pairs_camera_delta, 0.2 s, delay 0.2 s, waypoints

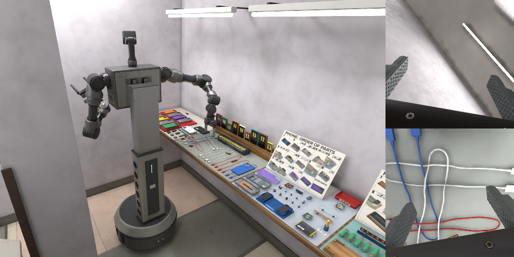R 145 32 2071, -2 92 39, 55 34 -76, 97. L -856 -349 1816, -47 -67 -58, 88 -43 -22, 110. Base. Camera 1790, 2 -92 -40

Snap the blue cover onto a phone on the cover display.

R: position x=+1 y=+1 z=-1 rotation rx=+0.1 ry=+0.0 rz=+0.1 | L: position x=+1 y=+0 z=-2 rotation rx=-0.2 ry=+0.1 rz=+0.5 | base forward=-107 left=+0 turn_left=-0.1
